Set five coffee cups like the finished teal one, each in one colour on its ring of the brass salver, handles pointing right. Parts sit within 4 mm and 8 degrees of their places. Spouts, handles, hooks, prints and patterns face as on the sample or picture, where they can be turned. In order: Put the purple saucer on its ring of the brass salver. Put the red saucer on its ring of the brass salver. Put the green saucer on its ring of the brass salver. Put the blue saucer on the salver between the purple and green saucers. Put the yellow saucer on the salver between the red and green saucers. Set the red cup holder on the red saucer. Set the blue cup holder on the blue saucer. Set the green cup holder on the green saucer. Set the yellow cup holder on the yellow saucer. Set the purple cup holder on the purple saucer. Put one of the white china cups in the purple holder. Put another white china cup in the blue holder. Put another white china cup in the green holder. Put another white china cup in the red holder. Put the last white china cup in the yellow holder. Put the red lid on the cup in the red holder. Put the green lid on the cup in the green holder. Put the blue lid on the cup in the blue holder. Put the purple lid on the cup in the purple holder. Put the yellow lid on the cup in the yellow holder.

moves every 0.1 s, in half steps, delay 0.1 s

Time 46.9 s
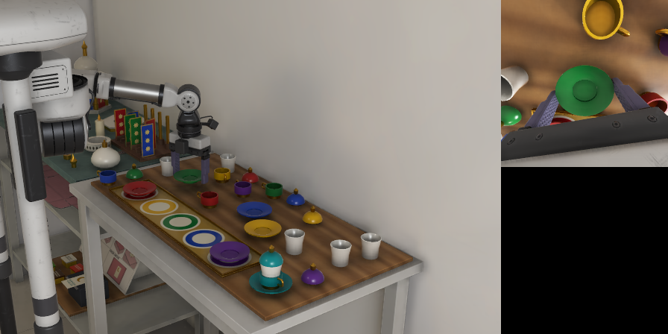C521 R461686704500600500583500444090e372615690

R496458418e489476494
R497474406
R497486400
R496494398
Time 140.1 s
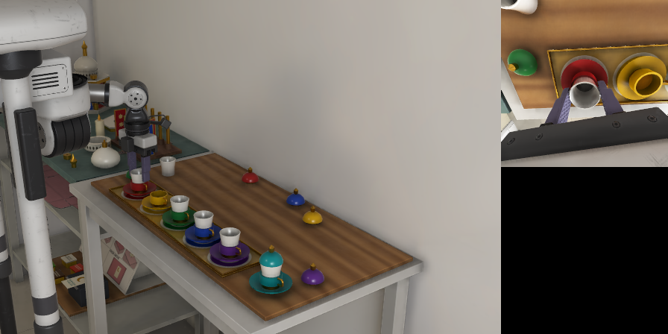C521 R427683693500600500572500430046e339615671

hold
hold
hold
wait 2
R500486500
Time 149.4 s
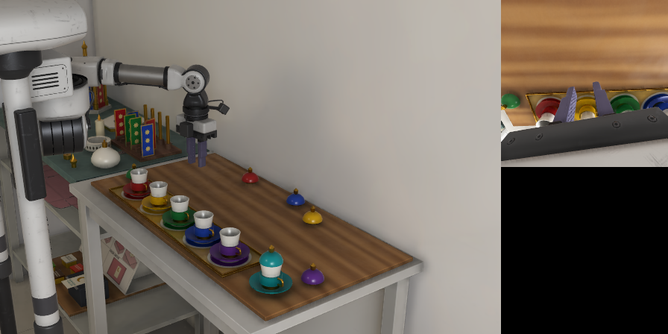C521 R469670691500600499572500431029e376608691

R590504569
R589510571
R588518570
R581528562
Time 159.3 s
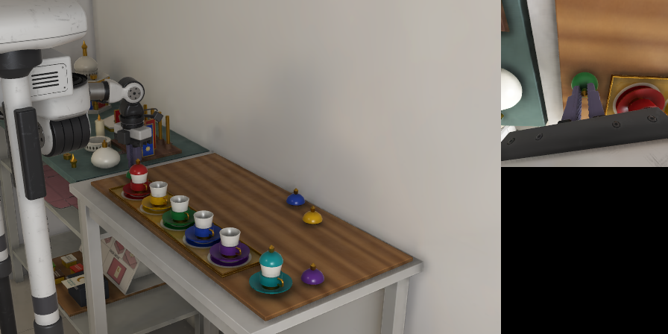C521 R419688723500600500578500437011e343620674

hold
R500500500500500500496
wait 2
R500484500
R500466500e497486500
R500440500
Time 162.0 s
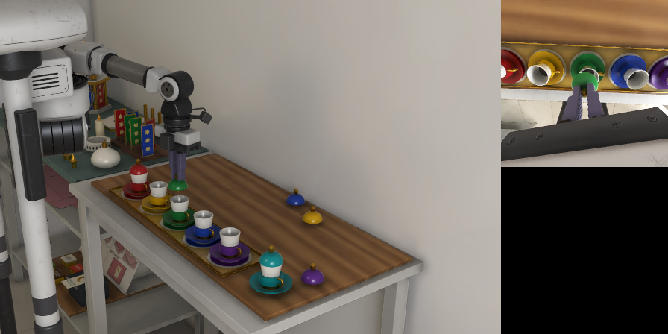C521 R458665649499600500578500437010e377596688

R502510497
R500504500
hold
hold
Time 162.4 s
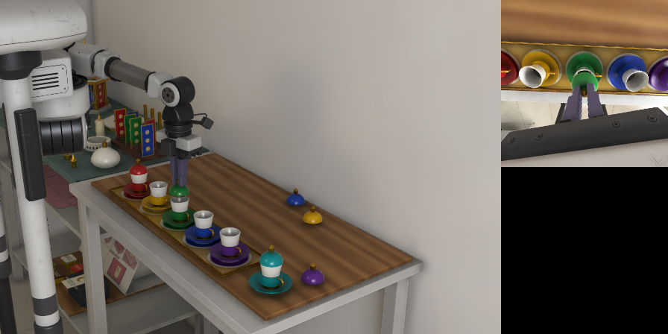C521 R459668648500600500578500437010e379597689

R500508503
R502516504
R500520503
R500520500
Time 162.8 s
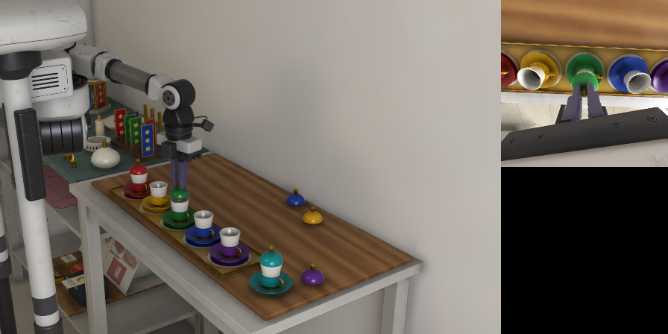C521 R459670648500600500578500437010e380598690

R500514500
R500506500500500500519
R500502500
hold
hold
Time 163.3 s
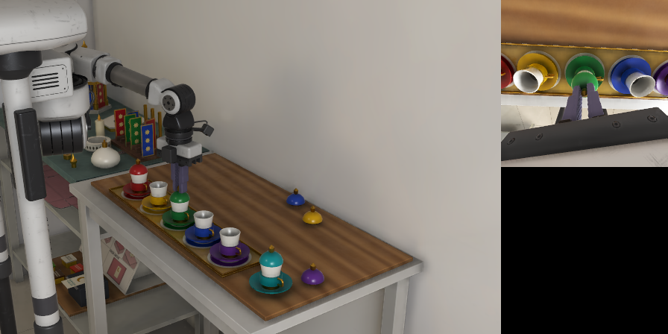C521 R459672648500600500578500437010e380599690

hold
hold
hold
hold
R500484500
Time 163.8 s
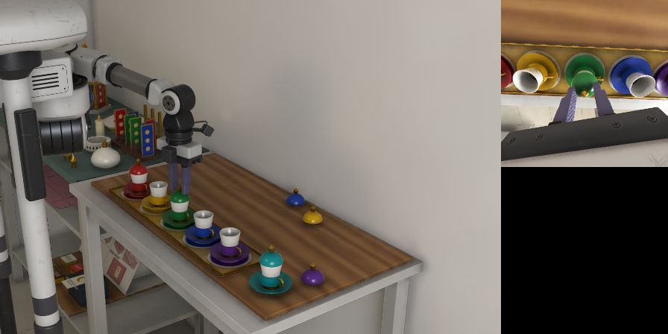C521 R459673648500600500578500437029e380599690

R502470501
R505466504
R515470506
R538478516
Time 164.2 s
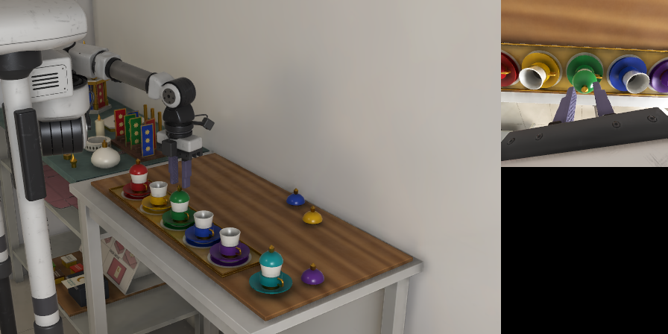C521 R460668649500600500578500437029e380597689

R563486526
R584492535
R597494540
R603496542501500498500
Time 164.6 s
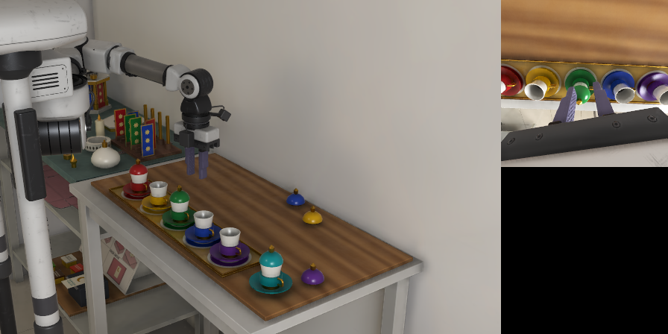C521 R472664654499600500578500437029e390596691

R605498543
R604500544
R604502544
R605506543
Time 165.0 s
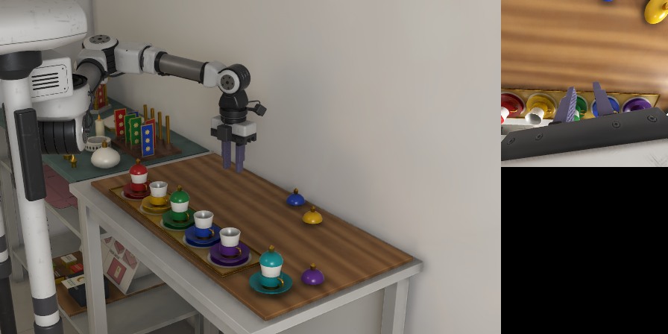C521 R495663663500600500578500437029e409598692

R603514542
R601526542
R595538540
R585550536
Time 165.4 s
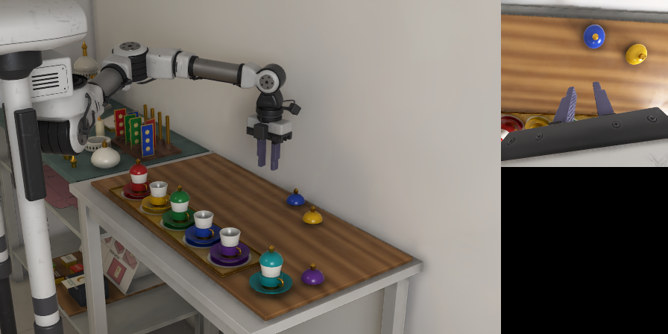C521 R517666672499600500578500437029e428602688

R570554530
R549548521
R530536513
R512518507
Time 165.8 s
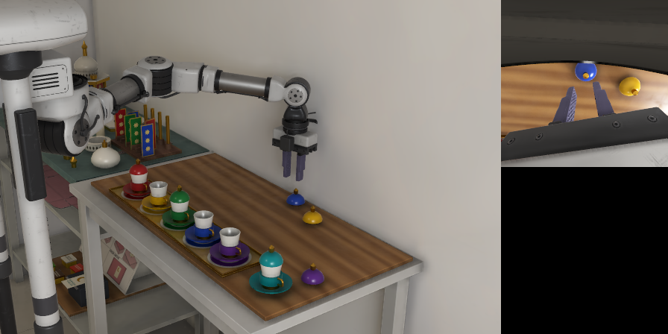C521 R532677678499600500578500437029e442610684

R503506502
hold
hold
R500516500
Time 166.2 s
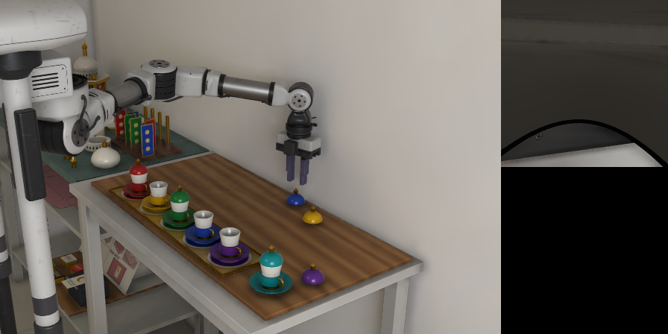C521 R534679679500600500578500437029e444611683

R500530500
R500536500
R502532501
R500524500
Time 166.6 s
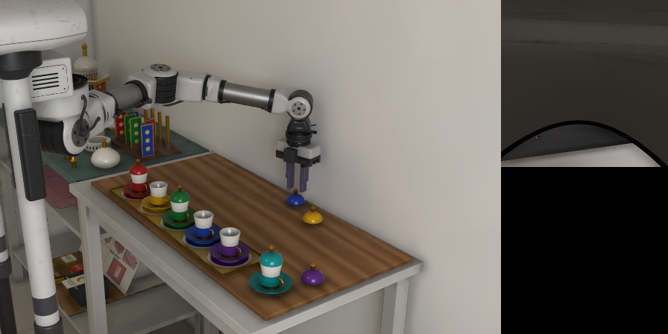C521 R534685679500600500578500437029e444614683

R500514500
R499506502
hold
R500500500
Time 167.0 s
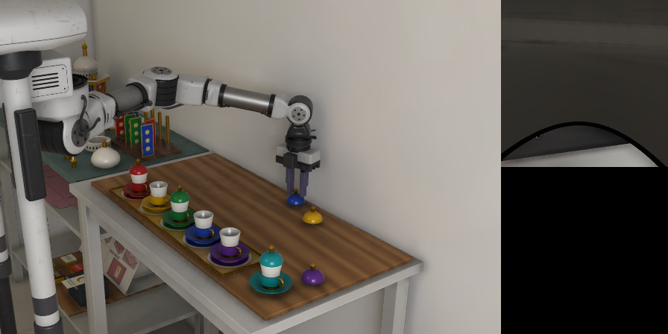C521 R534688679500600500578500437029e444616683

R500500500500500500478
hold
hold
hold
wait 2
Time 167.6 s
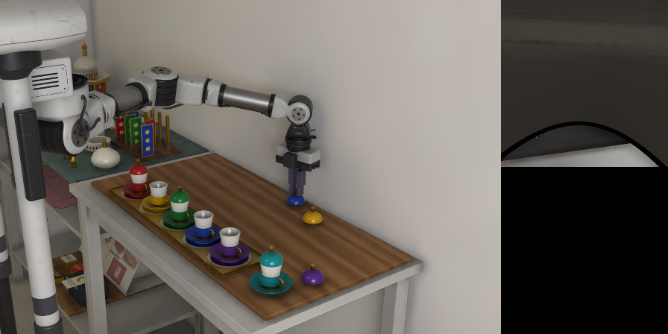C521 R534687679500600500578500437011e444616683

hold
R500500500500500500496
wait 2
R500486500
R500468497
R495446494
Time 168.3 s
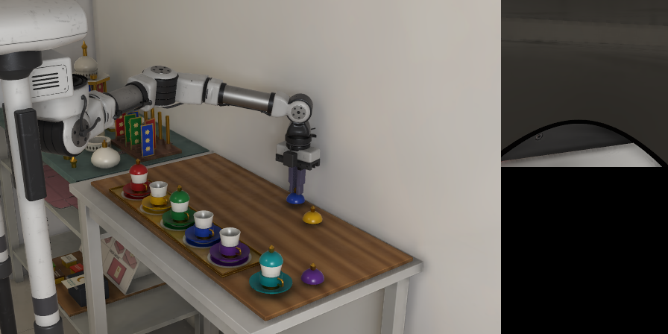C521 R534685679500600500578500437010e444615683

R485430487
R469422472
R453426456
R437442444
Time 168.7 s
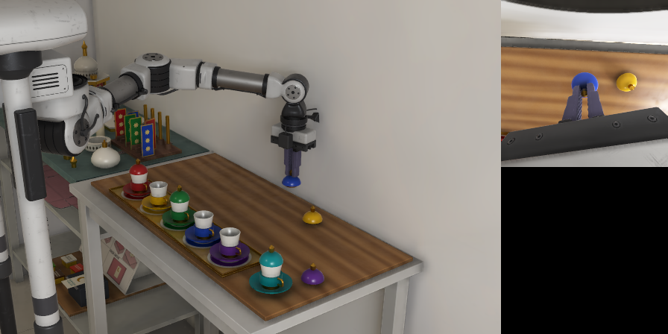C521 R529671674501600500578500437010e440607684

R430460436
R424476431
R424486429
R422494427
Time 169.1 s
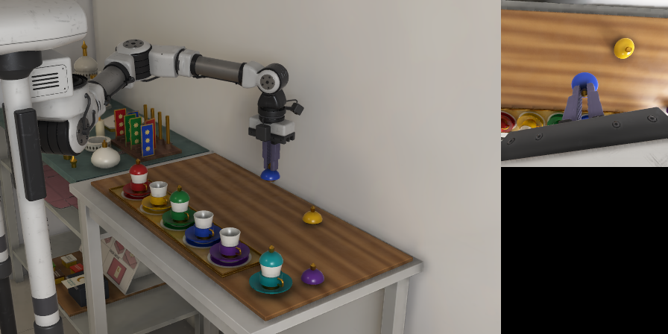C521 R514662661501600501578500437010e428599688

R422498427
R422500427
R422502427
R422506427
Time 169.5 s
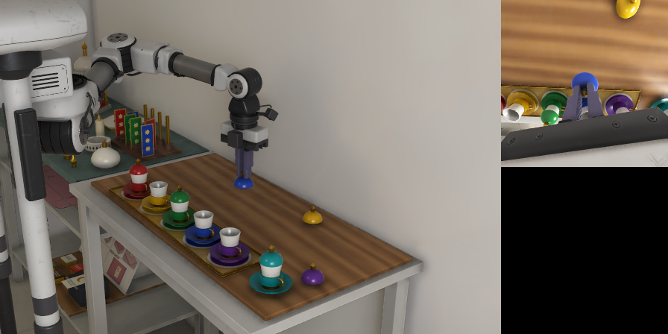C521 R497662645501600501578500437010e419596690

R424510429
R430514433
R438516442
R455518457
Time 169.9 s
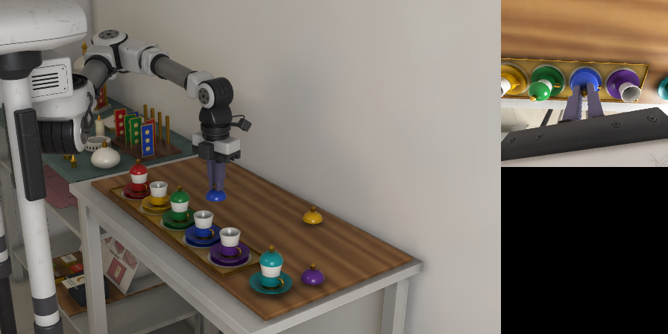C521 R481664630501600500578500437010e414594690

R470516473
R485512487
R496508495
hold
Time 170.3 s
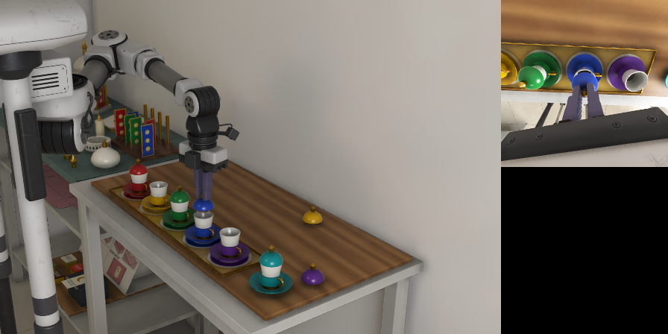C521 R475667625500600500578500437010e413594690

hold
hold
R500510503
R499518504
R500520503
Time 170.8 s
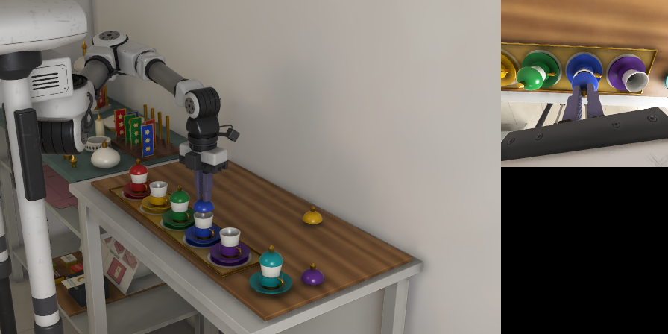C521 R476668625500600500578500437010e414595690

R500518500
R500514500
R500508500500500500519
hold
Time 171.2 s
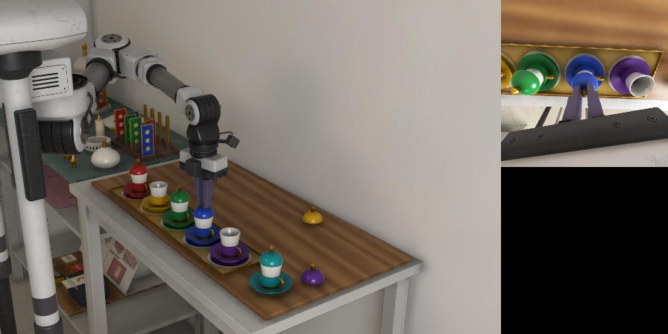C521 R476672626500600500578500437010e414597691

hold
hold
hold
hold
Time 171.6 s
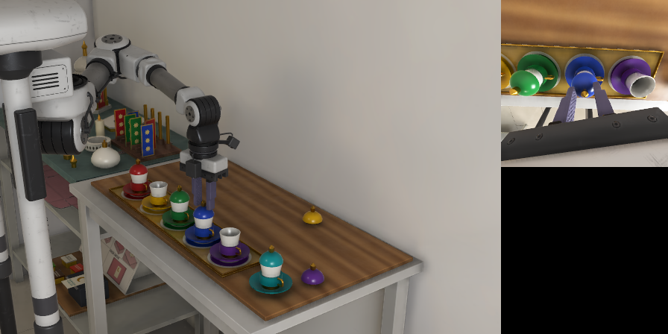C521 R476673626500600500578500437029e414597691

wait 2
R500484500
R500466500
R502450497
R512442491
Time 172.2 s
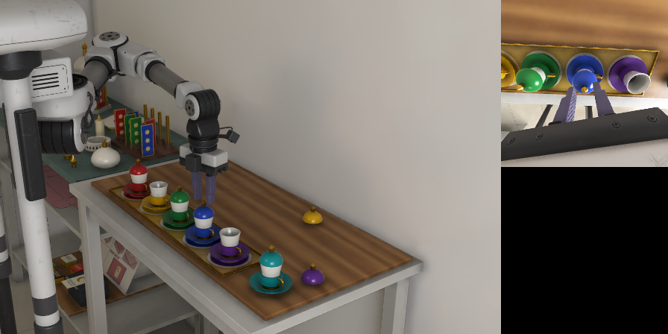C521 R476668626500600500578500437029e413595690

R535448473
R559460454
R580474439
R586486434
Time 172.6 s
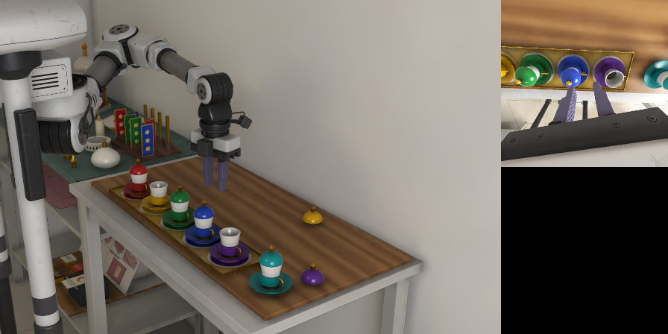C521 R485657618500600500578500437029e422590687

R588492431
R590496429
R591500431
R590506432
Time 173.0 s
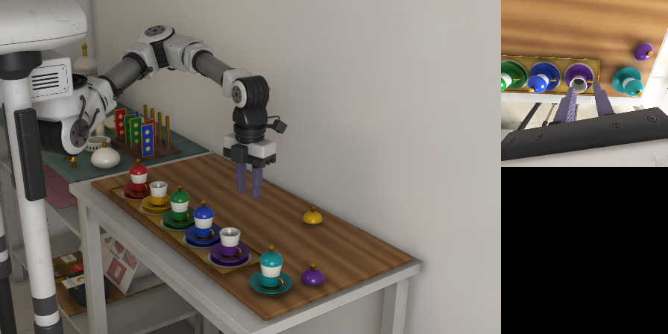C521 R504656603500600500578500437029e446589676

R589516434
R586528434
R581546438
R573562445
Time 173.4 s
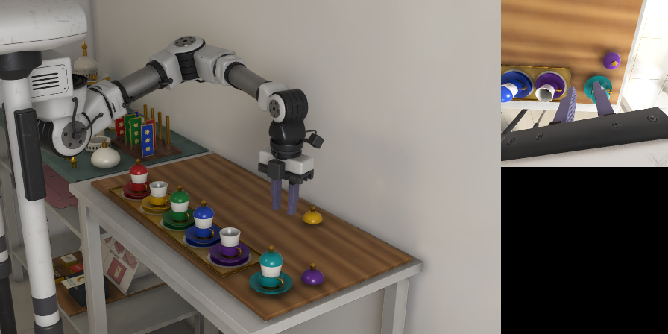C521 R523660589499600500578500437029e465592661

R562574454
R549576464
R532562477
R517544487
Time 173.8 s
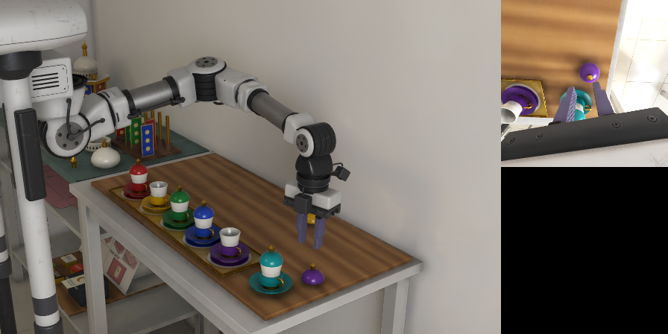C521 R535675579499600500578500437029e477601649

R508522496
hold
hold
hold
R502516501
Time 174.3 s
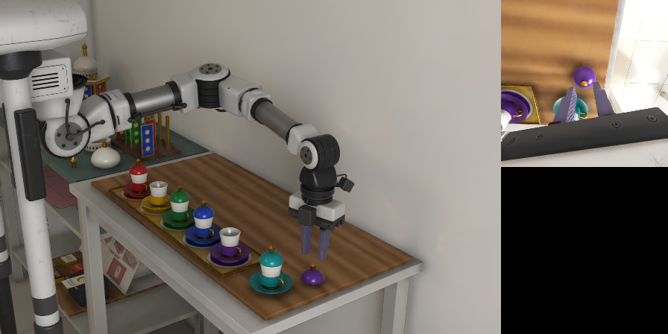C521 R536679578500600500578500437029e479605646

R502530501
R499536502
R499534502
R500524500
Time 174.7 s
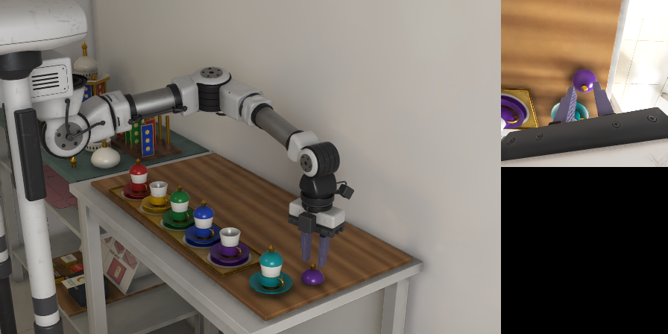C521 R537684578500600500578500437029e479607646

R500514500
R500506500
hold
R500500500500500500478
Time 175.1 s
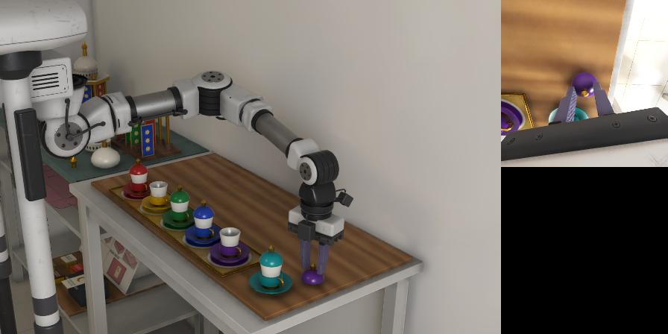C521 R537688578500600500578500437029e479609646

hold
hold
hold
hold
hold
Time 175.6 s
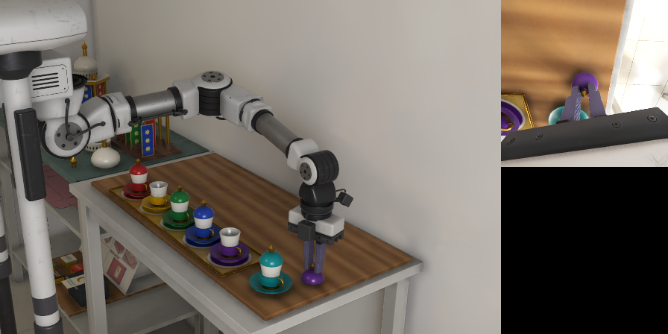C521 R537687578500600500578500437011e479609646

hold
R500502500500500500496
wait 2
R500488500
R500472500
R496448502
R488432506
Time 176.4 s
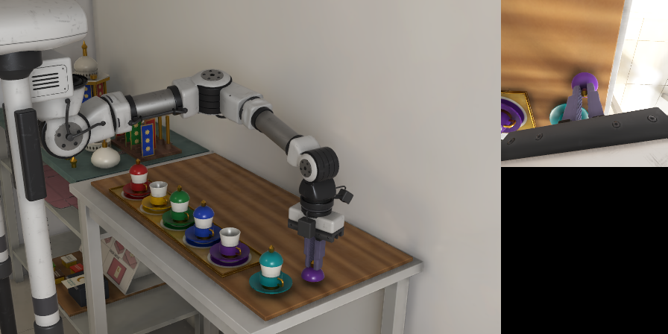C521 R537685578500600500578500437011e479608646

R471422516
R455424524
R437440535
R422460542
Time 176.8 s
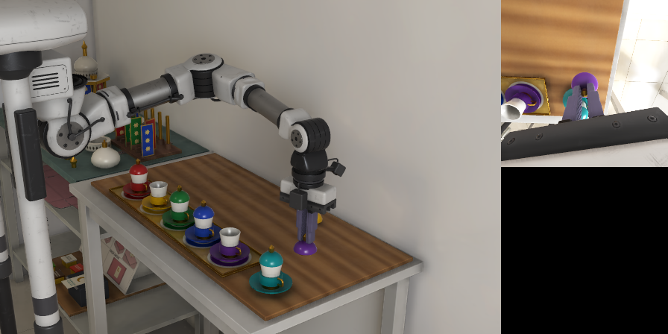C521 R531669581501600500578499437011e474599652

R417478545
R413492547500500503500
R410500548
R413504547
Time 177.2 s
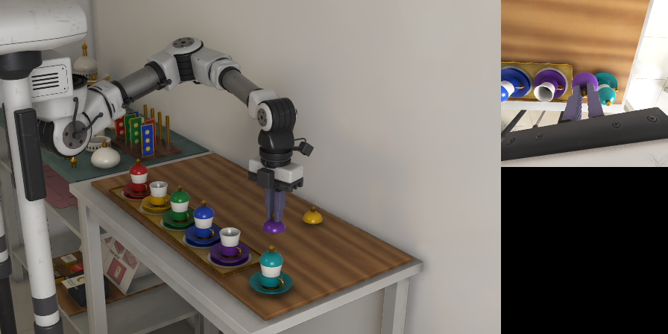C521 R513663591501600500578500437011e462593665

R421510543
R431514536
R448516526
R467514518
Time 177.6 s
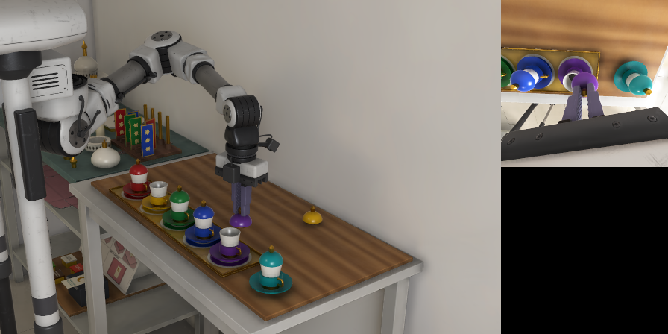C521 R496665600500600500578500437011e448591676

R484512508
R496508502
R500504500
hold
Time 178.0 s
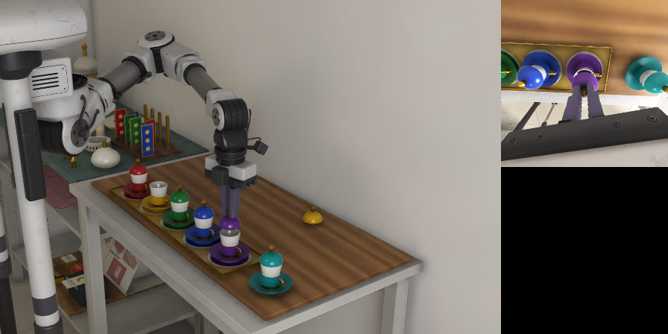C521 R491667603500600500578500437011e444592678

hold
R502508501
R500518503
R500522503
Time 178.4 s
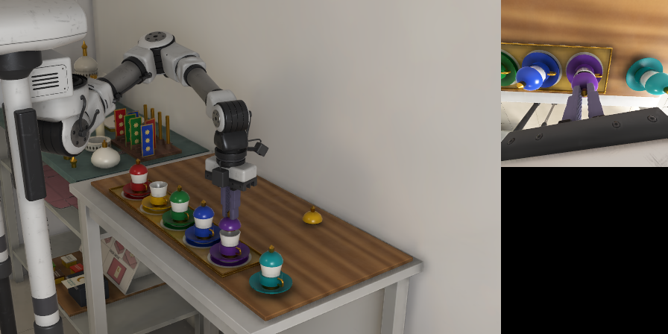C521 R492669603500600500578500437011e445593678

R500520500
R501512498
R500508500500500500519
hold
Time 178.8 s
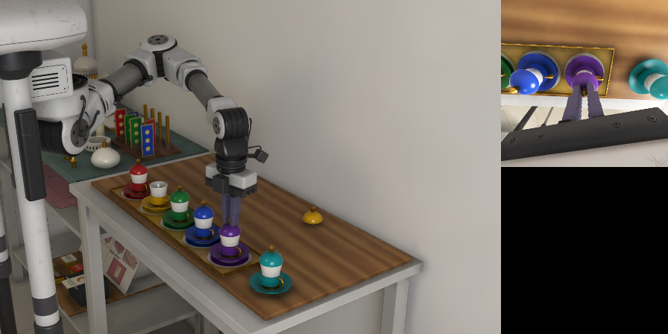C521 R492672603500600500578500437011e445595679

hold
hold
hold
hold
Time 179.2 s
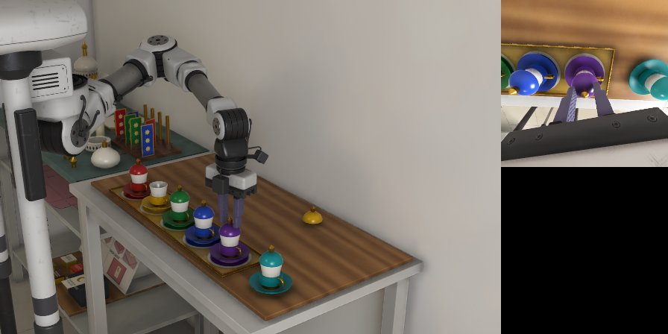C521 R492673603500600500578500437030e445595679

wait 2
R500484500
R502466501
R508454509
R520450520
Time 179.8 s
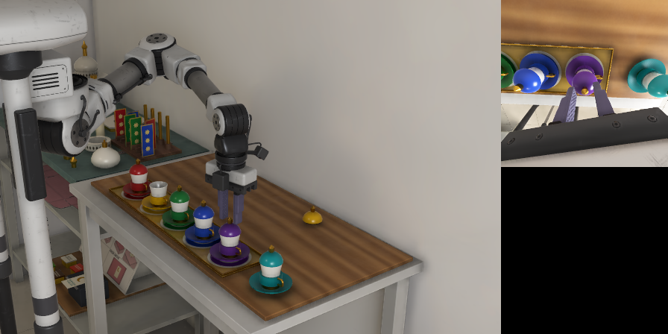C521 R492669603500600500578500437030e445593679

R545464540
R565482560
R578494573
R582498578
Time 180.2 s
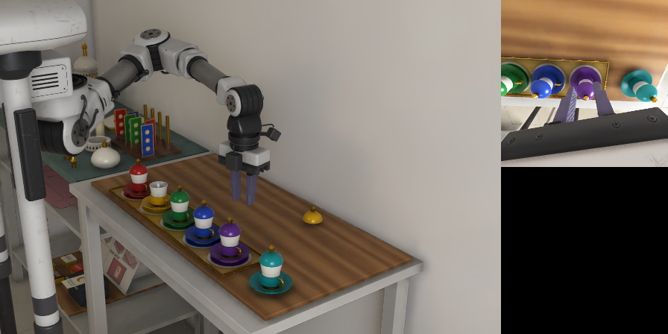C521 R501661611500600500578500437030e442592680

R582500578
R582502578501500498500
R585502577
R583504576
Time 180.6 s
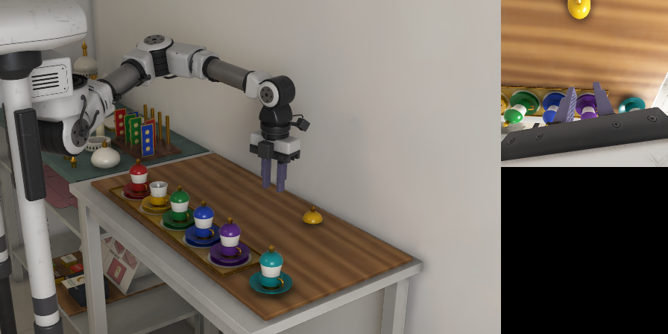C521 R518661628499600500578500437030e444595680

R580520574
R574540567
R561560555
R546570542
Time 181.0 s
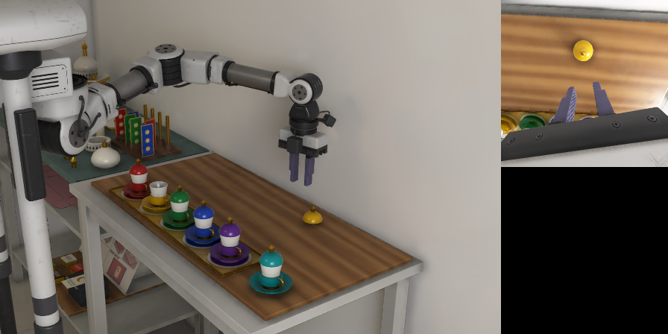C521 R535665644499600500578500437030e451601677

R530562527
R515544513
R506522505
hold
